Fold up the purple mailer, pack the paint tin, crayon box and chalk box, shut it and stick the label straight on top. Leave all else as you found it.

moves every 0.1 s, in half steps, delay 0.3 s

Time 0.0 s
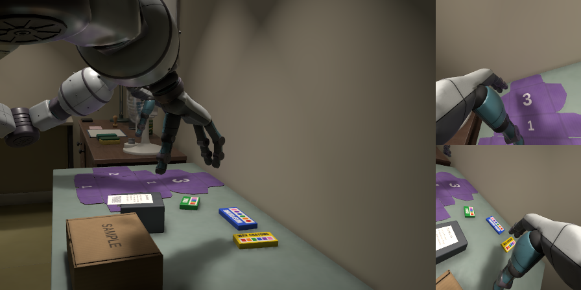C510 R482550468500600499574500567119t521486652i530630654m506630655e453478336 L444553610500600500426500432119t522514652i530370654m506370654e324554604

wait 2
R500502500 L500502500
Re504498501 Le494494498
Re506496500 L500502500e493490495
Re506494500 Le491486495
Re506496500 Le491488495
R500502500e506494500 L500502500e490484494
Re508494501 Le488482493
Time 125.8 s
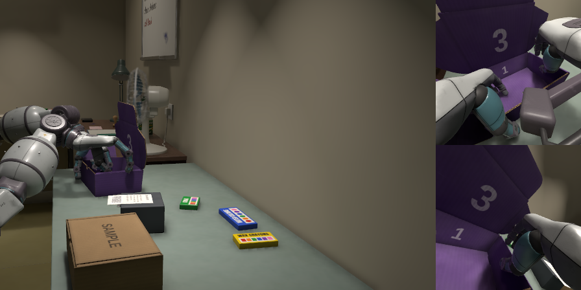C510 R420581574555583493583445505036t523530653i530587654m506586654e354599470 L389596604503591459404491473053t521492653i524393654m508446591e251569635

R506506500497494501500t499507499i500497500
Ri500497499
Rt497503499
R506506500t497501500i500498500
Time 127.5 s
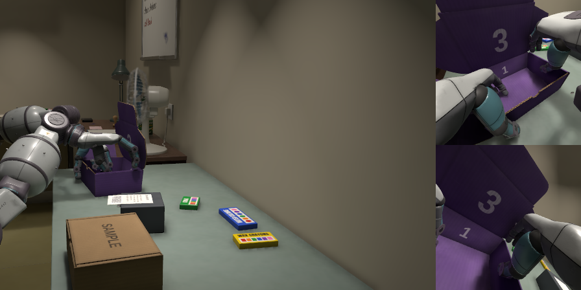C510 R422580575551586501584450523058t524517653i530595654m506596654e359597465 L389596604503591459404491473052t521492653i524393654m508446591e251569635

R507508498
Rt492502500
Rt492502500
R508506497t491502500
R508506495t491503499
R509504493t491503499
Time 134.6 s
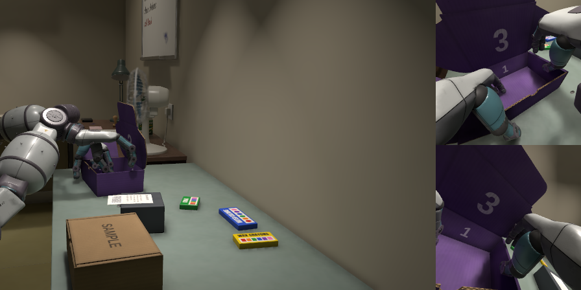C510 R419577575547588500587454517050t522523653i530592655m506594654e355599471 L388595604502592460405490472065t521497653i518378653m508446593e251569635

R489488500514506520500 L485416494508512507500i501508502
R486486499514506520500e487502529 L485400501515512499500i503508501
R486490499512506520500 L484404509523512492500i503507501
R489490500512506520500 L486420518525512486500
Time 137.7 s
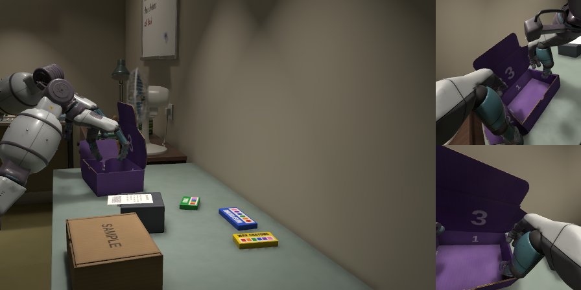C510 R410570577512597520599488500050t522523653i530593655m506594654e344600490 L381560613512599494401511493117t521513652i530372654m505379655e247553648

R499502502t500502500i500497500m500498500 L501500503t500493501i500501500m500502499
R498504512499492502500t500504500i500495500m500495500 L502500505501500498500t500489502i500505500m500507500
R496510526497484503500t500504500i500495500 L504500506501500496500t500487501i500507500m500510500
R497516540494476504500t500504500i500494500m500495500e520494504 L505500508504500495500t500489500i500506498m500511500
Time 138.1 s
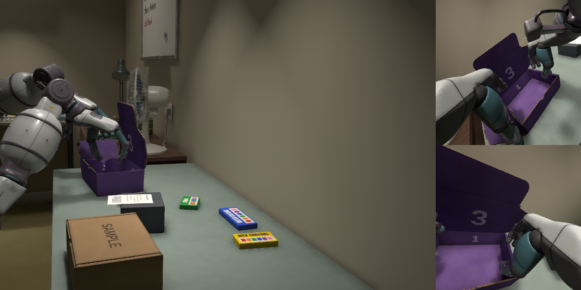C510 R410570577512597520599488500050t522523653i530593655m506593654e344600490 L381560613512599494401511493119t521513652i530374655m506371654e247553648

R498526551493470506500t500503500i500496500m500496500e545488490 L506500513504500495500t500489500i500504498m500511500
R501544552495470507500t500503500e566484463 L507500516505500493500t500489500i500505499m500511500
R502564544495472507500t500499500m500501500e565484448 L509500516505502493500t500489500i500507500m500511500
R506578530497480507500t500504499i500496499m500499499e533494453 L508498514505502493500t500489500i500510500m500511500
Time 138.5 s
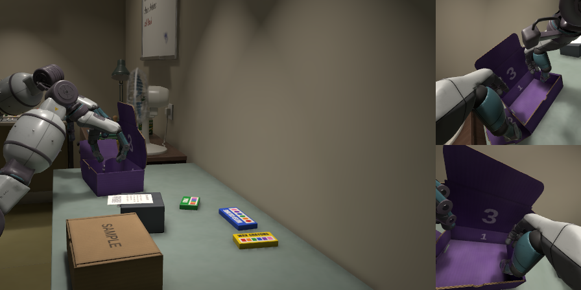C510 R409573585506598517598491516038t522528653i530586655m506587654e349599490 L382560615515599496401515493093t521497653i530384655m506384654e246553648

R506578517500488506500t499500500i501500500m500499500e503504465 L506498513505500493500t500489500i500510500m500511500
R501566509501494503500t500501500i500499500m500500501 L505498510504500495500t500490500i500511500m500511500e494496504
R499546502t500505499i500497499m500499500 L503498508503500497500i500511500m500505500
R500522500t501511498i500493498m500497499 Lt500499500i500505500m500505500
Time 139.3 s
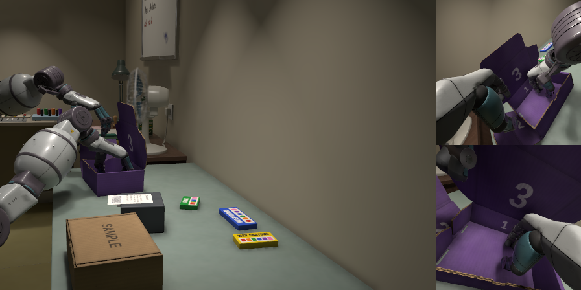C510 R410594592499599514595497532025t522536652i530579653m506584654e356598478 L384559620521598501402521495054t521479653i529403655m506405654e244552649

Lt500495500i500504500m500503500
Lt499504501i500499501m500500501
R501500503
hold
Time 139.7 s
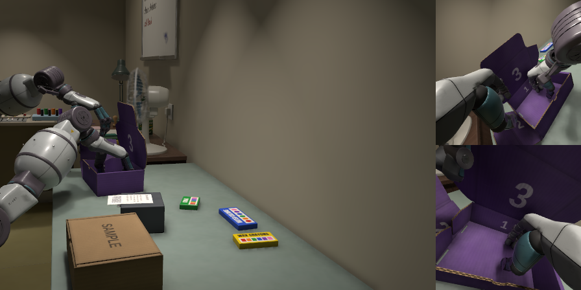C510 R410594592499599514595497532034t521531653i530585654m506585655e356598478 L384559620521598501402521495046t522474653i529408654m506408654e244552649

hold
Lt500501500
hold
R500502500
R500508500
R498514499
R498514499
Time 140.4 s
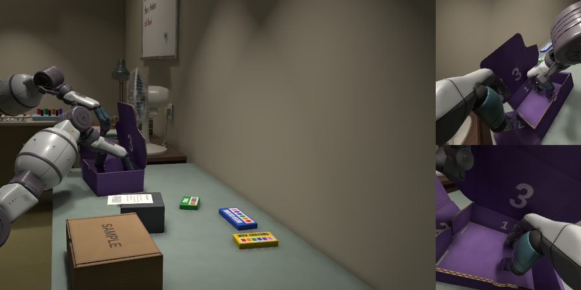C510 R410594592499599514595497532034t521531653i530585654m506585655e356598478 L384559620521598501402521495050t521477653i529407655m506407655e244552649

R499516497
R501522498
R500524500
Rt500499501
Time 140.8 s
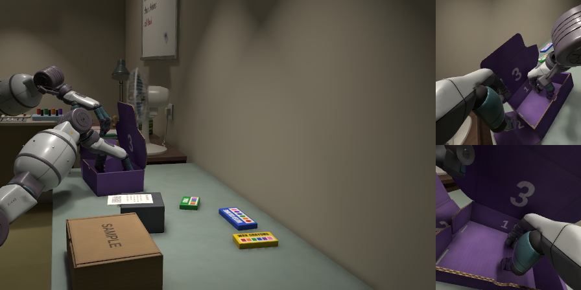C510 R410596592499599514595496532033t521531653i530585654m506585654e355598478 L384559620521598501402521495050t521477653i529407655m506407655e244552649

R500524500499500502500
L503502503
hold
R500526500 L516502508
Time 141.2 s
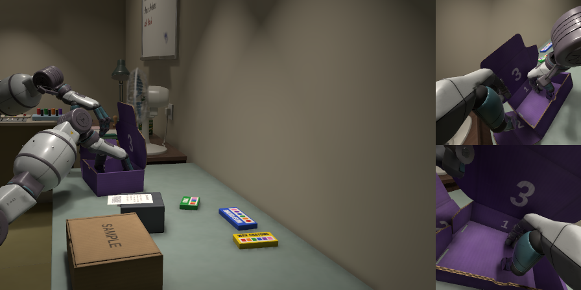C510 R410596592499599514595496532033t521531653i530585654m506585654e355598478 L384559619521598501402521495050t521477653i529407655m506407655e244552649

R500528500t500498501 L536502518501500498500
R500530500m500500501 L557502531500500496500
L572504541500500494500
L574504546500498494500
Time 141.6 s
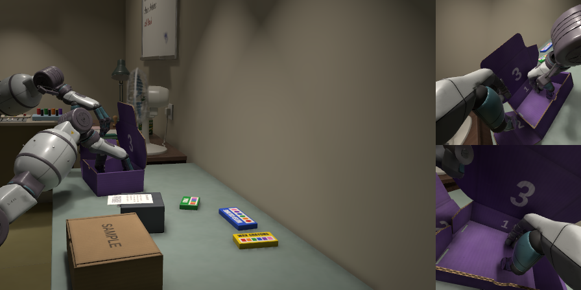C510 R410596592499599514594497533033t521532653i530585654m506586654e355598478 L386559621521598501402521495050t521477653i529407655m506407655e247552649

Rt500497501 L567506543500494494500
Rm499500502 L531504542502500494500
L481500542507512498500m499499500
Rm499500502 L438496544509520504500
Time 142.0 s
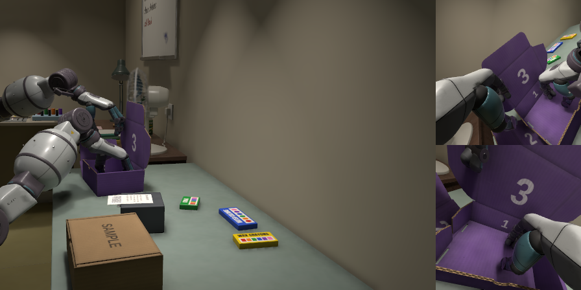C510 R410596592498599514594497533033t521532653i530585654m506586654e355598478 L400560629525597501403525494050t521477653i529407655m506407655e257553647

L414496544509526505500
Rt501497500 L407500546507530503500
R499530497 L409508546507532498500
L418516550507532492500e395462511
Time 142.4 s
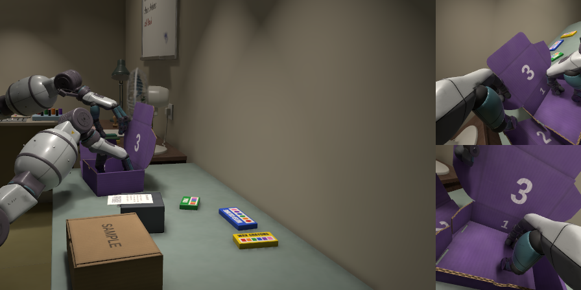C510 R410596592499599514594497533033t521531654i530585654m505585654e355598478 L393559637525597504403525504050t521477653i529407655m505407655e245547652

Rm500501501 L427522549506532485500
L443534542501530481500
Rm500502501 L462554532497528480500
Rm500502502 L481572522495528479500
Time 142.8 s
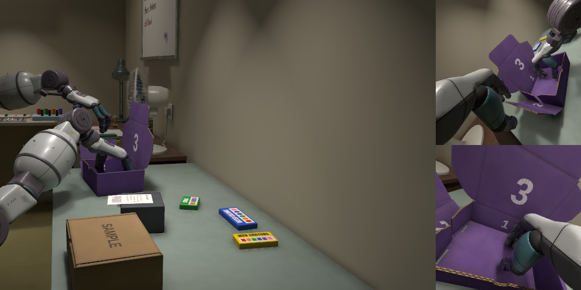C510 R410596592499599514594496533034t521530653i530585654m506584654e355598478 L375561647530595504408528528050t521477653i529407655m505407655e223540654

R500530500t500497501 L498588512493528478500
Rt500498501m500501501 L518580488493522480500
Rt500503500i500498500m500499500 L534554457494516487500
Rt500506499i500497499 L546518436496518494500
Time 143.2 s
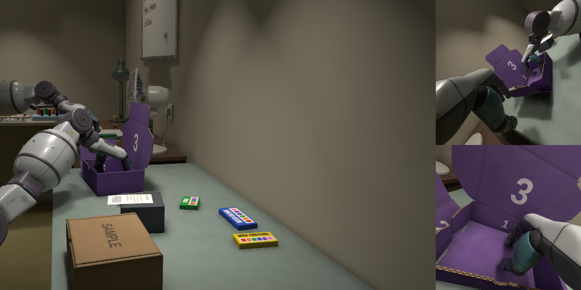C510 R410596592499599514594496533033t522531653i530585654m506585654e355598478 L368572653545589495422542546050t521477653i529407655m505407655e216547648

Rt500505499m500498500 L554488427495524502500
L559476426495528507500e587500514
R500530500 L560482429496532511500
Rt500506499i500499500 L555492436501532515500
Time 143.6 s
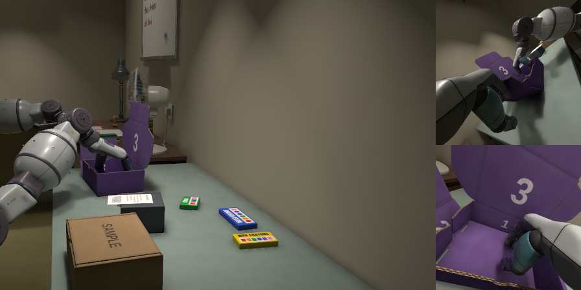C510 R410596592499599514594497533032t522532653i530583654m506586654e355598478 L375580642551584484433551555050t521477653i529407655m505407655e226557644

L548500443505528519500
L539508455509524521500i501497500
L534518462512522524500i501494500
L531528471518518526500i501494500
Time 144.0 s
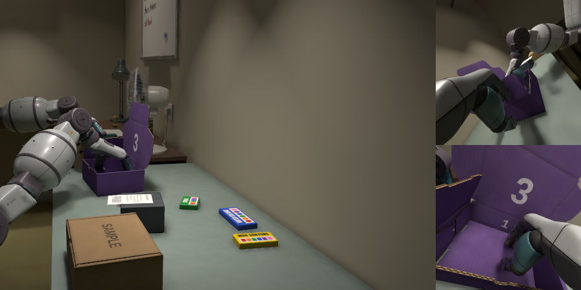C510 R410596592499599514594496533031t521532652i530581653m506586654e355598478 L386577627539588473443546568048t521477653i529411655m505407655e247555647

L524534482522514526500i501495500
L514540491527510525500e554466510
L509546499527508523500i500501500e548468510
L503546510524506520500m501500500
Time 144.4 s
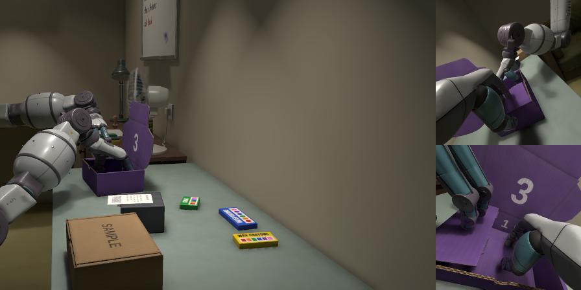C510 R410596592499599514594496533031t521532652i530581653m506586654e355598478 L392580619519596478448529580050t521477653i530406654m505407654e263550648

L496544520520506514500m501500500
L494530521514504508500
L497516514m500501500
Li499501500
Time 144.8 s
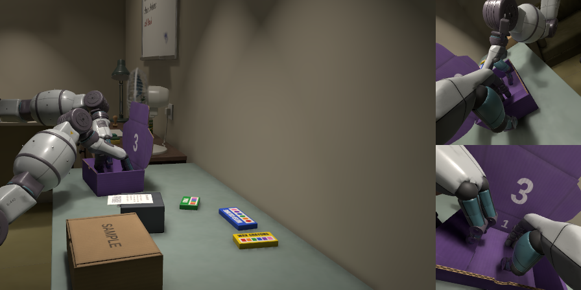C510 R410596592499599514594496533031t522532652i530581653m506586654e355598478 L392589620503600495450505587051t521477653i530406654m506406654e271545650

Li499502500
Li499500500
L506504502t500496500m499500500
Lt500495500i500499500
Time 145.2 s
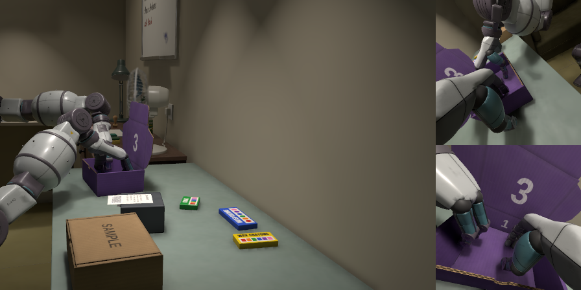C510 R410596592499599514594496533031t522532652i530581653m506586654e355598478 L391592622501600500451501587051t521477653i530406654m506406654e271545650

L506504500499500502500
L507506498t500496500
L509506499t500496500m501500500
L509506499502500501500t500496500
L507504498t500496500
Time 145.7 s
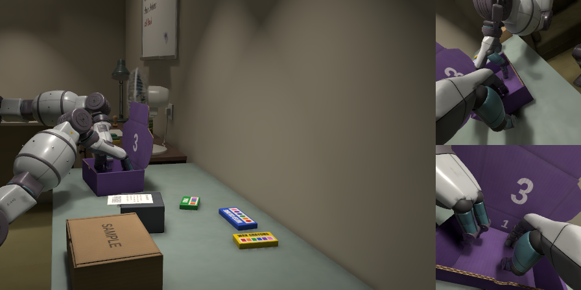C510 R410596592499599514594496533031t522532652i530581653m506586654e355598478 L391592622500600499451501587048t521473653i529405654m505405655e271545650

L507504498t500496500
L506504500499500502500
L503504503t500497500
L502504507t500497500
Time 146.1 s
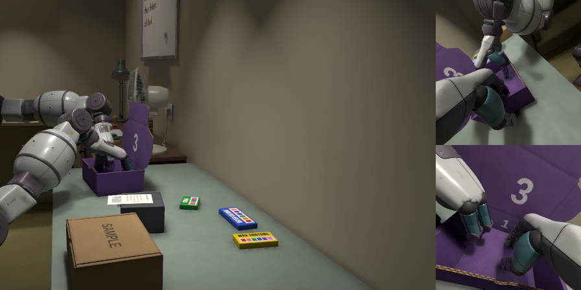C510 R410596592499599514594496533031t522532652i530581653m506586654e355598478 L392592621500600500451500587043t521468653i529405654m506405655e272545649

L499504508t500497500
L500504506t500497500
L502504507t500497500i501500500
Lt500497500
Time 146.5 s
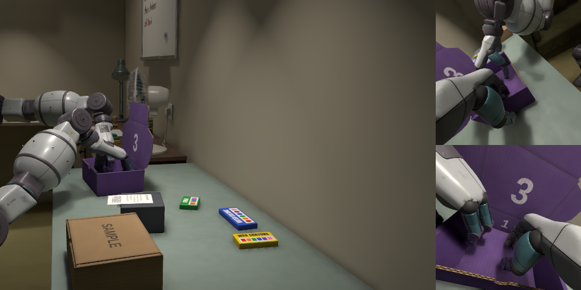C510 R410596592499599514594496533031t522532652i530581653m506586654e355598478 L392592622500600500451500587040t522465653i529404654m506404655e273545649

Lt500497500
Lt500497500m500501500
Lt500497500i499500500
Lt500497500
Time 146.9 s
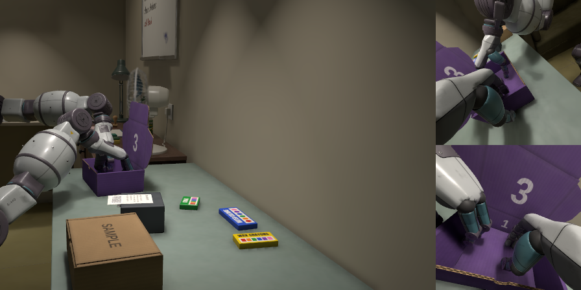C510 R410596592499599514594496533031t522532652i530581653m506586654e355598478 L392592622500600500451500587036t522460653i530404655m506404655e272544650

L501504503t499497500
Lt499497500
Lt500497500
L503504503t500497500
Lt500497500
Lt500497500
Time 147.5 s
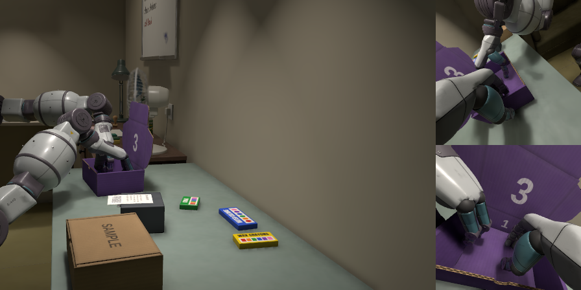C510 R410596592499599514594496533031t522532652i530581653m506586654e355598478 L392592622500600500451500587032t521456653i529403655m506403655e272544650

L503502503t500497500
L503498503t500499500
L504494501t501491496i500507499m500505498
L504492501t502480492i500515498m500509498
L504492501t503472487i500521496m500512497
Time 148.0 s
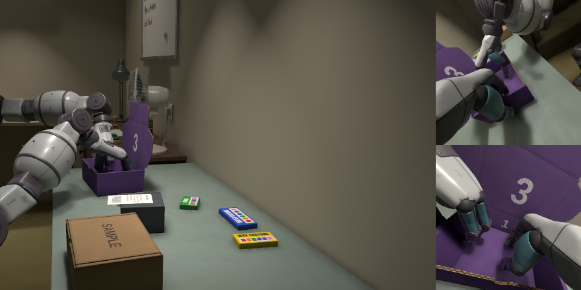C510 R410596592499599514594496533031t522532652i530581653m506586654e355598478 L392592622500600500451500587029t522453654i529403655m506403655e272544650

L504492500i500516497
L505490498t503474488i500515497m500507498
hold
R500532500
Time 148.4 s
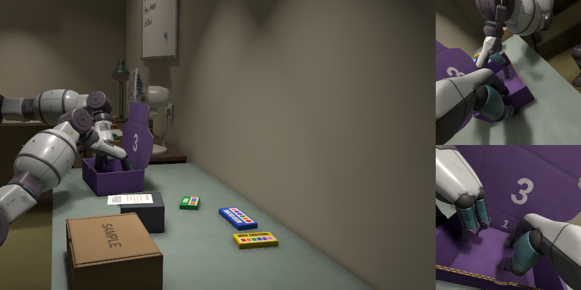C510 R410596592499599514594496533031t521532652i530581653m506586654e355598478 L391590623499600500451500587017t522448652i529411654m506410653e272544650

R500532500 Lt503473488m500506499
Li500514497
Lm500506499
hold
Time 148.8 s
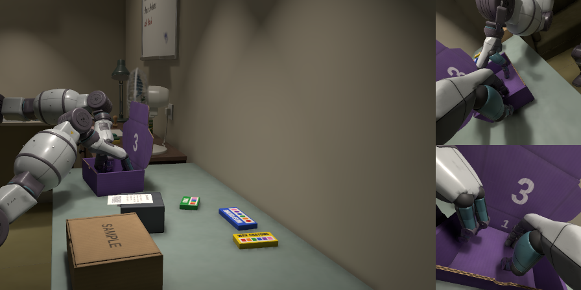C510 R410596592499599514594497533031t521532652i530581653m506586654e355598478 L391590623499600500451499587016t522448652i530412654m506411653e272544650

L504496495t502485494i500508498m500504499
L504500495t500499500i500501500m500501500
R500530500 L505504493499502497500t500501500i500499500m500499500
L504510495
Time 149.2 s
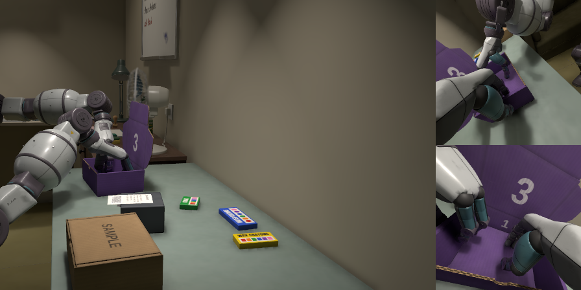C510 R410596592499599514595497533031t521532652i530581653m506586654e355598478 L391590623499600500451499587016t522448652i530412654m506411654e272544650

L503514497t500499499i500498500m500498500
Li500498500m500498500
Lt501500499i500497500m500496500
R500532500 Li500497500
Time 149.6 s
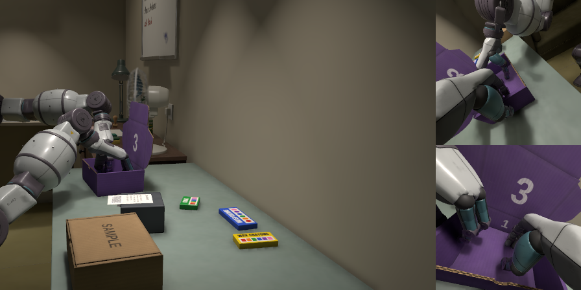C510 R410596592499599514594496533031t521532652i530581653m506586654e355598478 L392591622501600500452500588021t521452653i530411654m506410654e272545650

Lt501499499m500497500
L504506501
hold
Lt501497499i500501500m500501500
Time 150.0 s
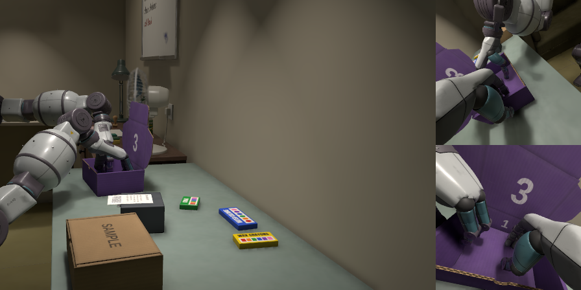C510 R410596592499599514594496533031t521532652i530581653m506586654e355598478 L392591622501600500452501588027t521454652i530407654m506406654e272545650

Lt500504501i500499501m500500501
R500534500 Lt500505501m500503501
R500538500 Li500501500m500499500
R500542500 Lt500498499i500503499m500500499
Lt500511500i500511500m500511500
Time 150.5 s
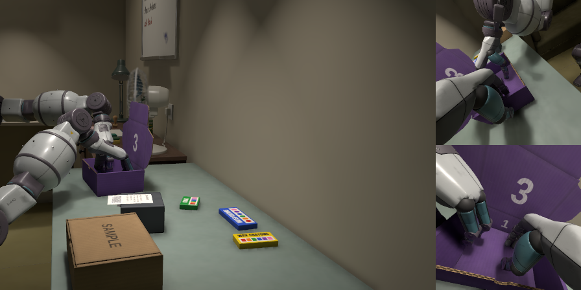C510 R410596592499599514594496533031t521532652i530581653m506586654e355598478 L392591622501600500452501588029t522455653i530405655m506405654e272545650

R502544501 Li500512500m500513500
Li500513500
Li500509499m500507499
Rt500506499i500499500 Li500507499m500505499
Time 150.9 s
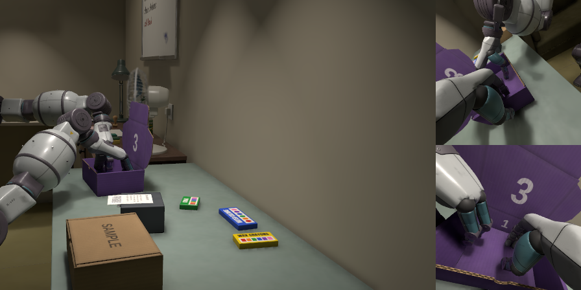C510 R409596592499599514594496533031t522532652i530581653m506586654e355598478 L392591622501600500452500588031t521461653i530409655m506410655e272545649

Lm500505499
Rt500507499m500496500 L504506506t500503500i500502499m500501499
L506508502503498503500t500507500i500498499m500496499
L506510500505498504500i500495499m500494499
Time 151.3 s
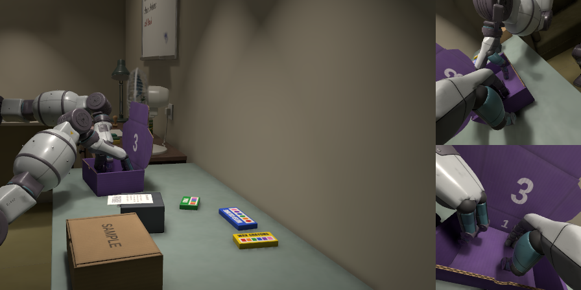C510 R410596592499599514594496533031t522532652i530580653m506586653e355598478 L392591621501600500452501588032t521468653i530416655m506416655e272545649

L509512499505500504500i500495499m500494500
R502544501 L510514497503500503500i500495499m500496500
L510514495503500503500i500497500
L508514495505500504500i500498500
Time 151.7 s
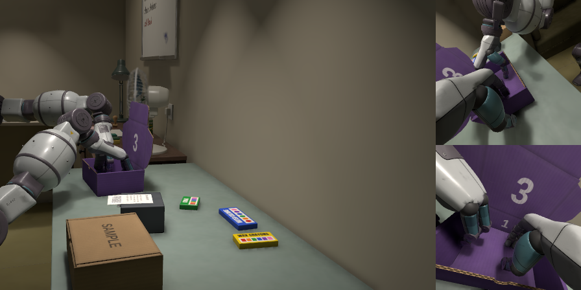C510 R409596592499599514594497533030t521532652i530580653m506586653e355598478 L392592621499600502451497587043t521475653i530412654m506411654e273545649

L508512497505500504500i500499501m500500501
L507510498m500500501
L506508500
Li500501500
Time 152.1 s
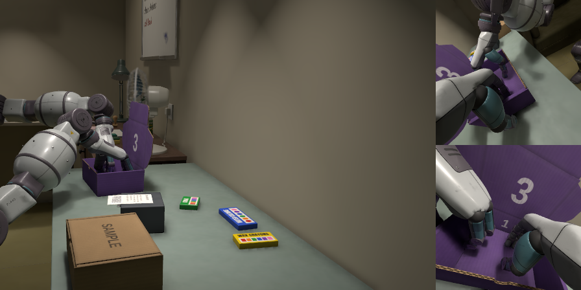C510 R410596592499599514594497533030t522532652i530580653m506586653e355598478 L393594619496600506451493587046t521475653i530408654m506409654e276545649

hold
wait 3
L507506505
L509508505m501500499
L509508505
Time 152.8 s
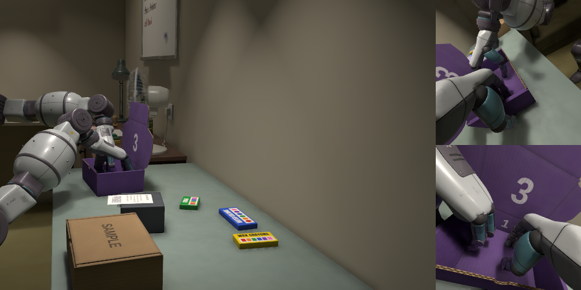C510 R410596592499599514594497533030t522532652i530580653m506586653e355598478 L393595619496600506451493587046t521475653i530409654m506408655e276545648

hold
Lm500501500
hold
Lt500498500i500499500m499499500
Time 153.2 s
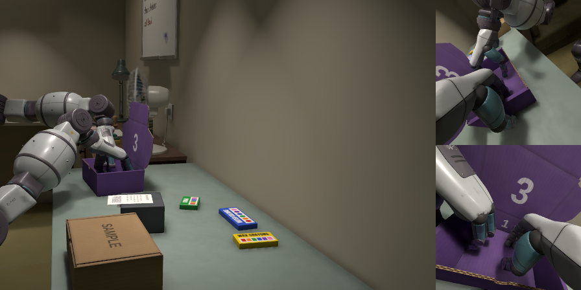C510 R410596592499599514594497533030t522532652i530580653m506586653e355598478 L394595619496600506451493587046t521475653i530409654m506408654e276545648

Lt500496500
L504506506t500496500
Lt500496500
L502506505t500497500
L502506505t500497500
Lt500497500
L504504506m500500501
